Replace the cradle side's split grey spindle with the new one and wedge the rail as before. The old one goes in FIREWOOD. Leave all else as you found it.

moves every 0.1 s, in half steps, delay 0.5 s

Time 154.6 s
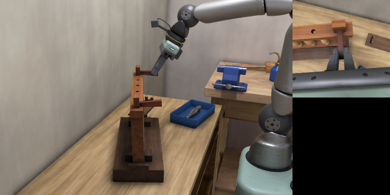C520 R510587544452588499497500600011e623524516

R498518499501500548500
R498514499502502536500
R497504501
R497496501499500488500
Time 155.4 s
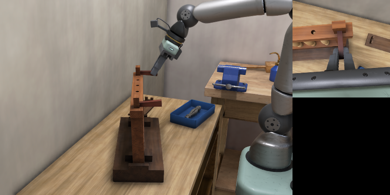C520 R509587544451587499498500600011e623524516

hold
R504502502500500504500
R508504501499500506500
R513504501499502506500
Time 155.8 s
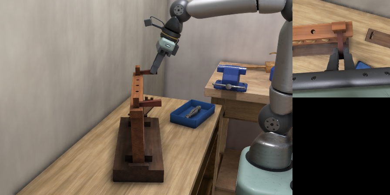C520 R509586544462592499498500600011e618524519

R511504500501500507500
hold
R502500501500500500519
hold
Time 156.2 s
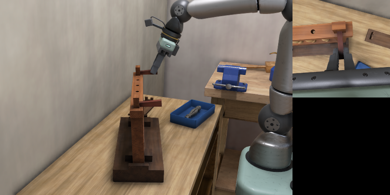C520 R510586544460591499497500600011e619524518

hold
hold
R502498501
R509482500
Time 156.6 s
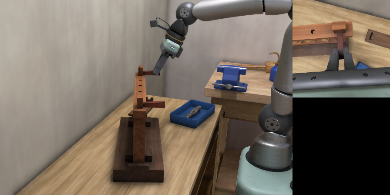C520 R511587544457590499497500600015e622524516

R515464500498504499500
R511464500493524495500
R501474503488544493500
R495484502484554491500
R491490500485558489540
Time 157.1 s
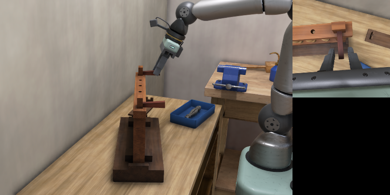C520 R512585544457590499497500600030e623524516

R489494500483560488540
R488494501483562490540
R490492502483562490522
R489494500483560488500
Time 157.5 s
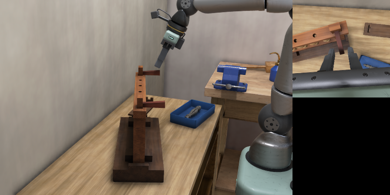C520 R513579545462592503525508596030e622524516

R489494500483560488500
R489494500485560489500
R490492498484560491500
R490494498483560490500
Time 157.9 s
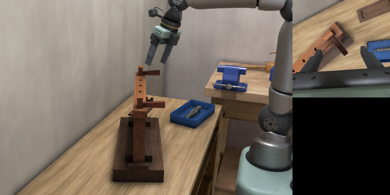C520 R511578545472596506567515573092e615524519

R490494498484552491500
R492496499488542493500
R496496498493524495500
hold
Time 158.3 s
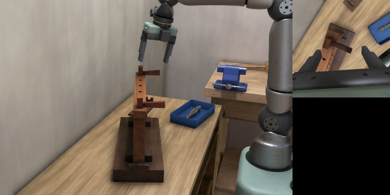C520 R509576545483598505593515534092e607524524

hold
R500502500500500500500
hold
R500502500
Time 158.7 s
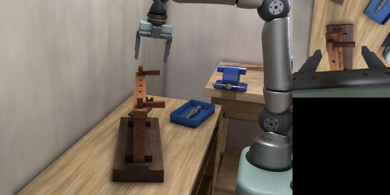C520 R507575544489599500599511503092e602525528

R499514502
R497526501
R497532501
R498532499
R497530501
R496524500
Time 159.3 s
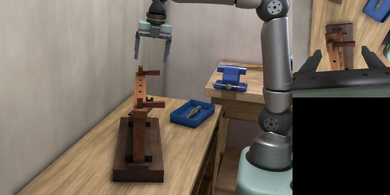C520 R507575544489599500599511502092e602525528

R498514499
hold
hold
hold
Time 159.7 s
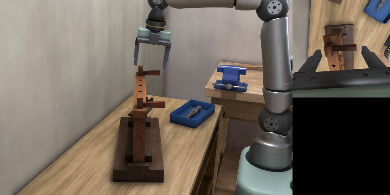C520 R506582544489599500599511502092e601525528

R496498500501500503488
R491500500500500504476
R491500500500500504500
R489502500499500506489
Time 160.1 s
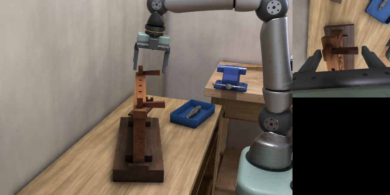C520 R506585544489599500599511502092e601525528

R491502500499500506500
R491502500499500506490
R491502500500500509500
R491502500500500509487
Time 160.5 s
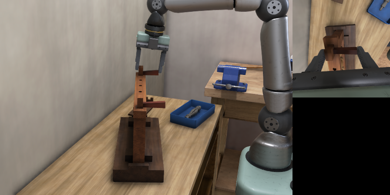C520 R505585544488599500599512502071e601525528

R494502499499500508500
R496502500499500506490
R497502501500500509500
R497504501
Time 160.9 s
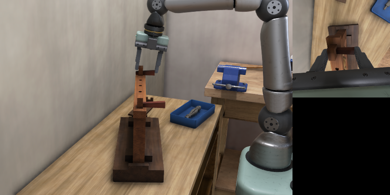C520 R503585544484599500599516502059e602525528

R497502501499500502500
R496502500500500496500
R497502501502500501500
R502504501501500507500
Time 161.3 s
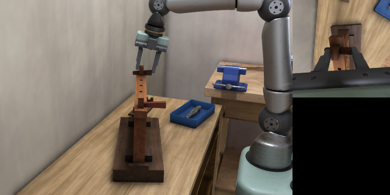C520 R502585544479598500598520502048e603525527

R500502500500498504500
R497502501500498500519
R497502501500500496500
R502500501500500496500
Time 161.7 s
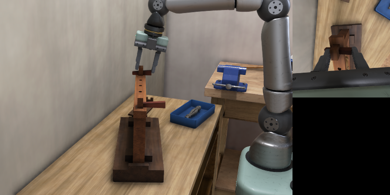C520 R502585544481598500598519502047e602525528

hold
R501500498501498498500
hold
R500500500500500500500
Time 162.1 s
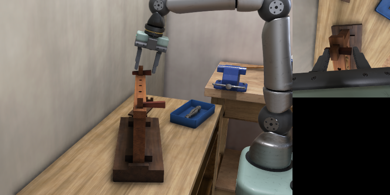C520 R502585545481598500598519502067e602525528

hold
hold
hold
R503482499
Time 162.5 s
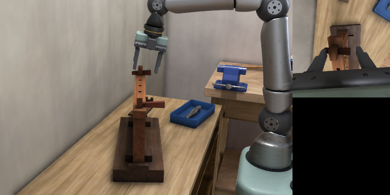C520 R502585544483598500598517503067e601525528

R506462496
R510456483
R508462462
R508476433501500498500
R506492411499500497524
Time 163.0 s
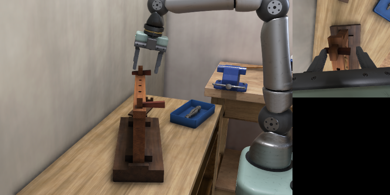C520 R502585544482598500598518502067e602525528

R505500399499500497500
R505500399
R506498398502500496500
R506498398500500496500
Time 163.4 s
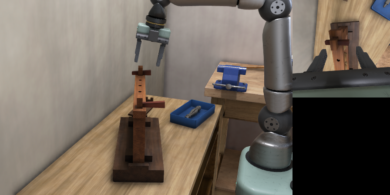C520 R504576538482598500598518502067e604525526

R503500399
R505500399499500497500
R505500399
R505500399499500497500e462508501
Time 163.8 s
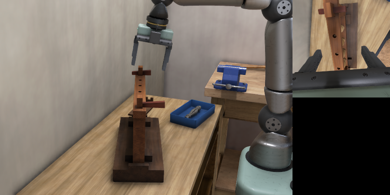C520 R505575517484599501599516502091e604525523

R505500399
R504500406499500497500
R505498419
R502500440
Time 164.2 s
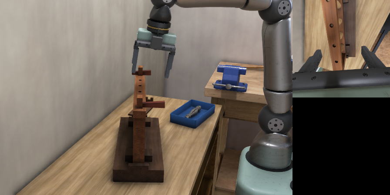C520 R507575494487599501599513502091e599525522

R501500468
hold
hold
hold
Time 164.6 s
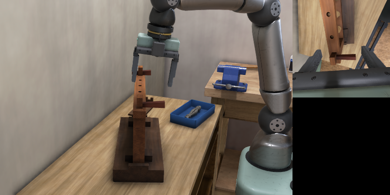C520 R508575473489599500599511502091e589528520

R497514501
R496528500
R496534500501500498500
R497532501
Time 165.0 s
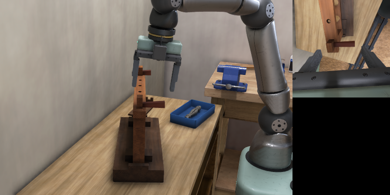C520 R508575467489599500599511502091e587529519

R498530499
R498524499
hold
hold
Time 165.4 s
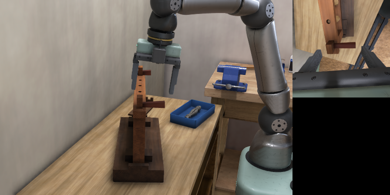C520 R507579467489599500599511502091e587529520

R500500500
hold
R500500500500500500488
R496500500499500502500
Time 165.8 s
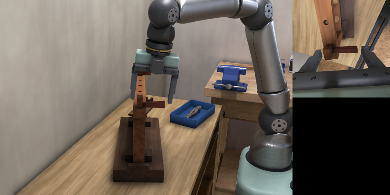C520 R507585467489599500599511502091e587529520

R491500500500500504487
R491500500500500504500
R491500500499500506489
R491500500499500508500
R491502500501500507490
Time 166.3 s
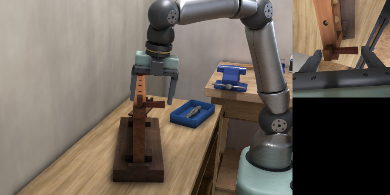C520 R507585467489599500599511502079e587529520

R491502500501500507500
R491502500499500506487
R494502499499498508500
R496502500501498507490
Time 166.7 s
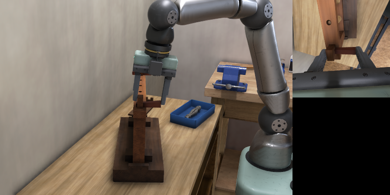C520 R505585467486599500599514502065e587529520

R497502501500500509500
R498504499
R500504500500500500500
R497502501500500496500
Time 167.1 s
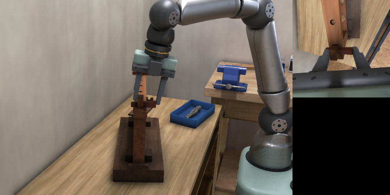C520 R503585467482598500598518502051e588528520

R497504501500498500500
R500504500501500507500
R500504500500500504500
R496504500500500500519
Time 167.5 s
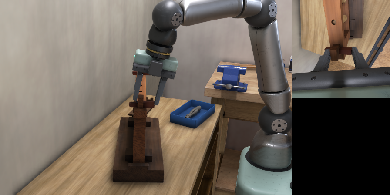C520 R503585467479598500598521502048e589528519

R497502501502500496500
R502502501500500496500
R503498499499500497500
hold
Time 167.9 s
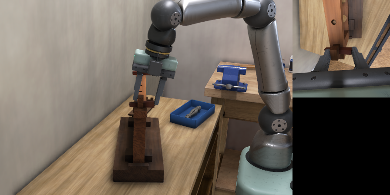C520 R503585467479598500598521502048e589528519

hold
hold
hold
hold
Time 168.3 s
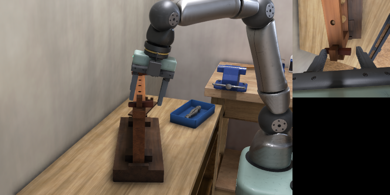C520 R503585467482598500598518502067e588528519

R503482499
R509460500
R524446500
R541444501
R563444501
R574452502500500500540
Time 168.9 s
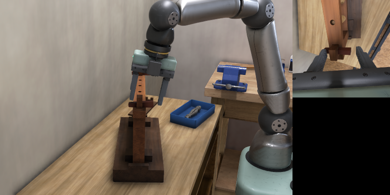C520 R503584467482598500598518502067e588528519

R564464500500500500540
R543476502501500498529
R522488501
hold
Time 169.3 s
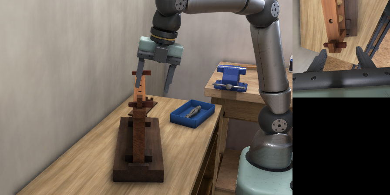C520 R510573467482598500598518502067e596526519

hold
hold
hold
hold
